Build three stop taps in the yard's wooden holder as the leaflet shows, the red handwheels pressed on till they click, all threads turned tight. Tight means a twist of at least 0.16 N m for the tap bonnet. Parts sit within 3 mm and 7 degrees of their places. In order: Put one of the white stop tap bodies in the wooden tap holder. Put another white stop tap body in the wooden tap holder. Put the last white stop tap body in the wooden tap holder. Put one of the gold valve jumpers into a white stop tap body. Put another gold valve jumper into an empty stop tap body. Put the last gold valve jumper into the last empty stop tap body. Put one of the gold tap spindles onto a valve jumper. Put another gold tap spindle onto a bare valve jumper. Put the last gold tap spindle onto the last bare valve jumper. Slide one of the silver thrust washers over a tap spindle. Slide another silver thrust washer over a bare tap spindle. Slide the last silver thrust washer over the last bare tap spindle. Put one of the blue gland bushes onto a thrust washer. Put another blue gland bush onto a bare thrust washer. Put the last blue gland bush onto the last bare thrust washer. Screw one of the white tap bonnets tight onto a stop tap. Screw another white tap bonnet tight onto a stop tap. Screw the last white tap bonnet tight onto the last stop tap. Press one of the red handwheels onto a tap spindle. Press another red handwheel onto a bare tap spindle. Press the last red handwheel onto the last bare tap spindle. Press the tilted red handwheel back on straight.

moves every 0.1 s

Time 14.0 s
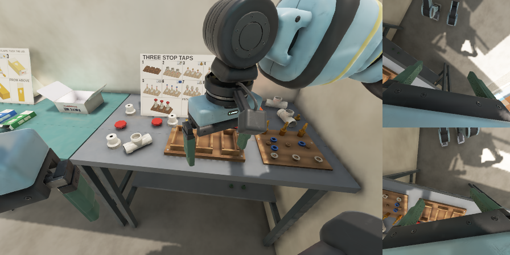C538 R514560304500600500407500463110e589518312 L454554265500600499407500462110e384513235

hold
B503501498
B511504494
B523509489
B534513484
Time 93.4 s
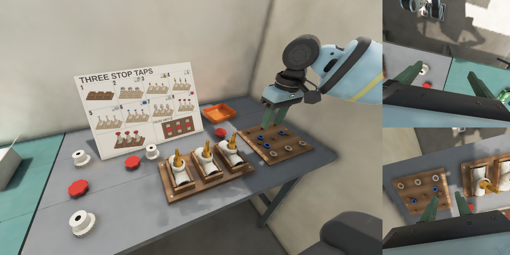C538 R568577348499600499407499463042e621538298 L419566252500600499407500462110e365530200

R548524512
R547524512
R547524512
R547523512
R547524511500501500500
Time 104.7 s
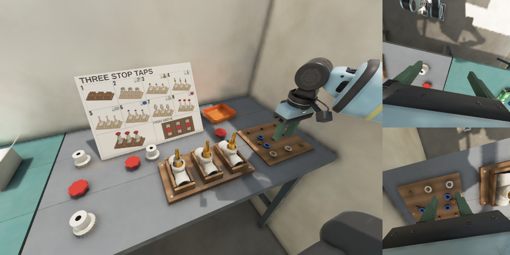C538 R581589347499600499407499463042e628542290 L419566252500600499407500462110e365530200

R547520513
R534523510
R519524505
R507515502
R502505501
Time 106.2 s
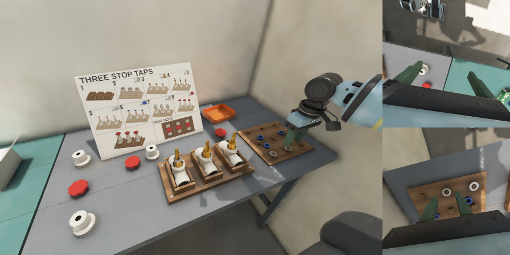C538 R594599351500600500407500463042e632544285 L419566252500600499407500462110e365530200

R500511499500501500500
R499520499
R499520499
R500513500
R500507500
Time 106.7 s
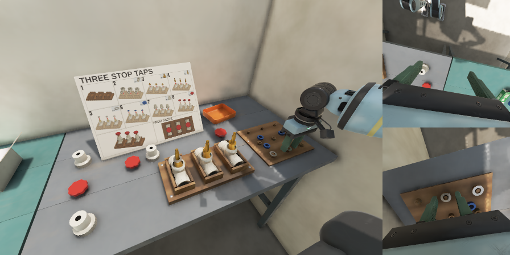C538 R593606351500600500407500464042e632546285 L419566252500600499407500462110e365530200

hold
hold
R500500500500500500460
R500500500500500500460
R500500500500500500461
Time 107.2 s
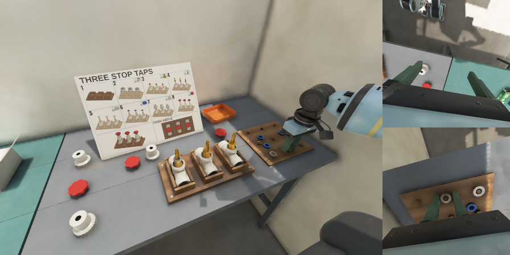C538 R593607351500600500407500464024e632546285 L419566252500600499407500462110e365530200

hold
hold
hold
R498486499
R493473498
R478469496
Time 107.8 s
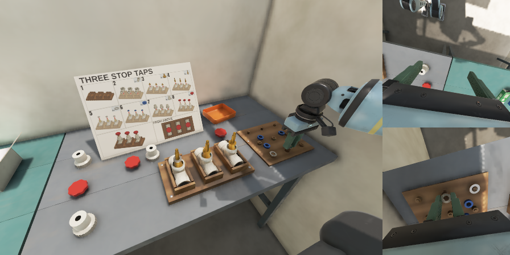C538 R592601350500600500407500464022e632545285 L419566252500600499407500462110e365530200

R463472493e491493514
R454474491e487491517
R453475490
R453477490500499500500
R452477491
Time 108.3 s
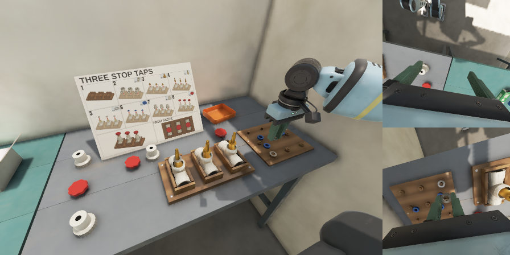C538 R569587346500600500407500464022e624541294 L419566252500600499407500462110e365530200

R452477491
R453477490e473488522 Le500500500
R453477490e470486522
R452476490e469486521
R453477490499499500500e466485520
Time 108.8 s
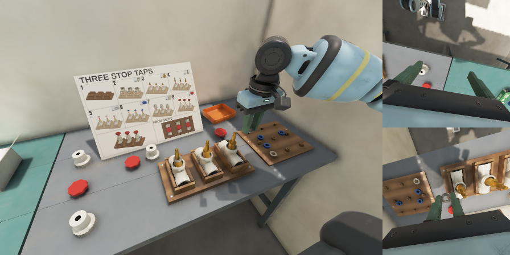C538 R543574341500600500407500463022e609535306 L419566252500600499407500462110e365530200

R453476491
R452478491
R452481491
R455497491
R460515492
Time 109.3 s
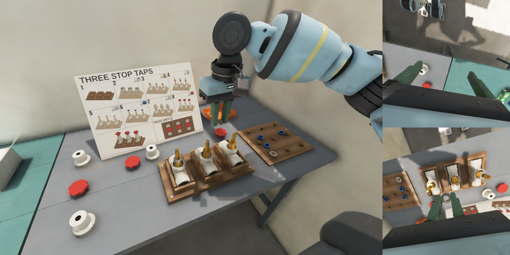C538 R518565336501600500407500463022e589529315 L419566252500600499407500462110e366530200

R475525495500499501500
R490526498e495509503
R498516499e503505500
R500505500e500500500
hold
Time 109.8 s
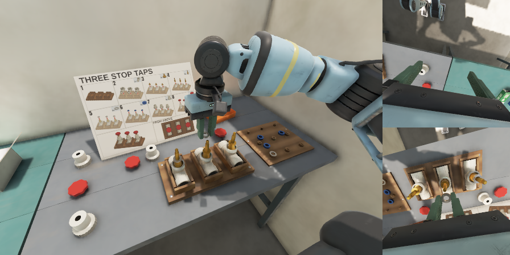C538 R511575335500600500408500462022e584532317 L419566252500600499407500462110e365530200

hold
R503501494
R506502488
R505505490
R502508497
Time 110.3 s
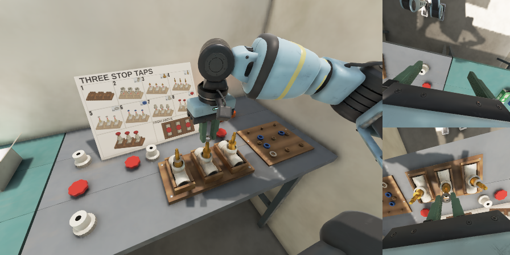C538 R512576331500600500408500462022e586533317 L419566252500600499407500462110e365530200

R500511500
R499513500
R500515500
R500517500
R500517500
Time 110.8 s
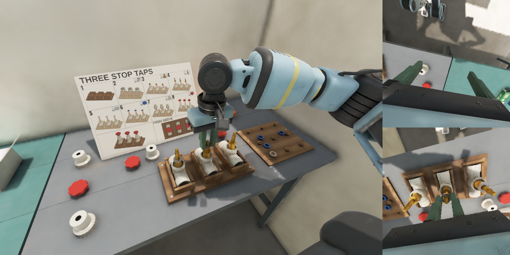C538 R512583331500600500408500462022e587536317 L419566252500600499407500462110e365530200

R500514500
R500508500
hold
hold
R500500500500500500515
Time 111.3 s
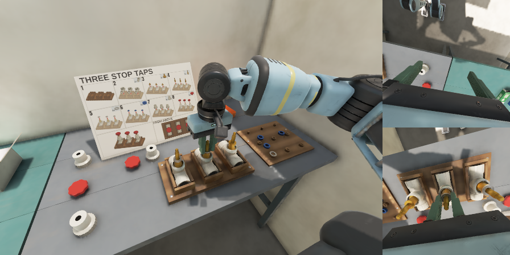C538 R512587331500600500408500462022e587538317 L419566252500600499407500462110e365530200

hold
hold
hold
R500498500
R500487500
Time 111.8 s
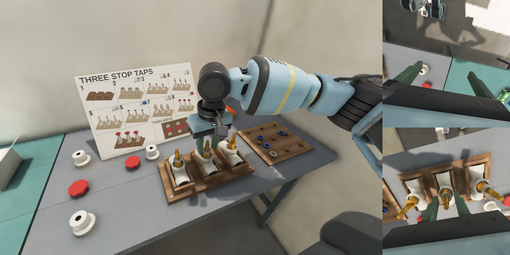C538 R513586331500600500408500462037e587538317 L419566252500600499407500462110e365530200

R500474500e498486500
R500464500e498480498
R503460500
R511463502
R522471505500501499505
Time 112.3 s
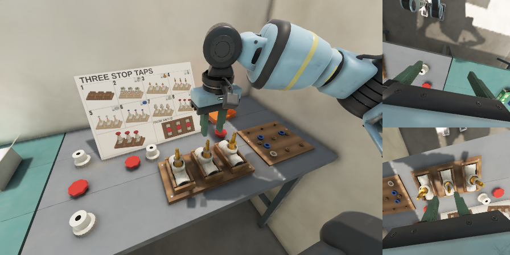C538 R516567332500600500408500462037e588529316 L419565252500600499407500462110e366530200

R535488508
R544505509
R547516510
R546520510e538512482
R546521510e538510479
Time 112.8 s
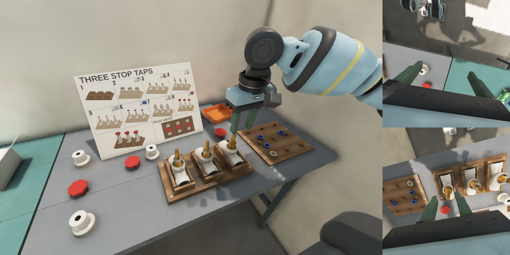C538 R539572337500600500407500463042e605533308 L419565252500600499407500462110e365530200

R546520509500501500500
R546521509
R546521509
R546521510
R545522510
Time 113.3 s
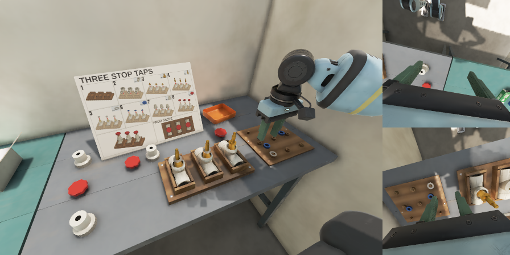C538 R564584342500600500407500464042e622540296 L419566252500600499407500462110e365530200

R541528508500501500500
R534533507
R520531504
R508525502
R502515500
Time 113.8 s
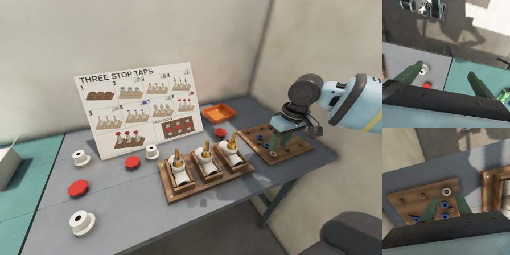C538 R576599344500600500407500464042e629544289 L419566252500600499407500462110e365530200

R501505500
R500500500
hold
R499502500
R498510500
R498519500
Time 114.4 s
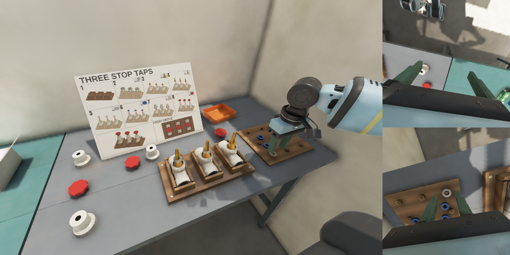C538 R576601344500600500407500464042e629545289 L419566252500600499407500462110e365530200

R499519500
R500513500501500500500
R500506500
hold
hold
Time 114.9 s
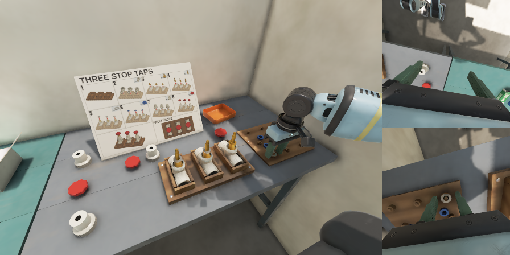C538 R576607344500600501407500464042e629546289 L419566252500600499407500462110e365530200

R500500500500500500460
R500500500500500500460
R500500500500500500461
hold
hold
hold
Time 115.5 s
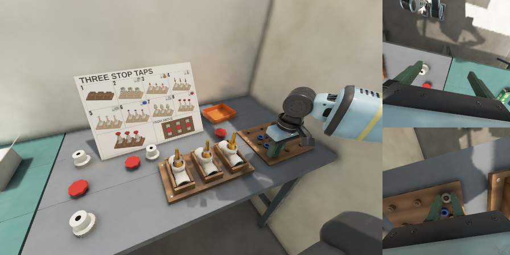C538 R576607344500600501407500464022e629546289 L419566252500600499407500462110e365530200

R497486500
R493472500e497490505
R479465500e490488512
R466466500500499499500
R458468499
